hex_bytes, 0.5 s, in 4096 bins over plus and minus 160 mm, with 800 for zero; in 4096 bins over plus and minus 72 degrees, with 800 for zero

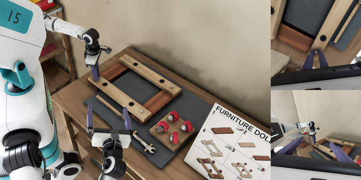R -100 821 674, -15 7 99, 95 29 13, 128. L -201 1015 1062, 0 100 0, -16 0 -99, 21. Base. Camera 1076, 1 73 69, 100 -1 0

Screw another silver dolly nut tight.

8008008008008008000008007FE7FB7FB7FB198D5C800800800
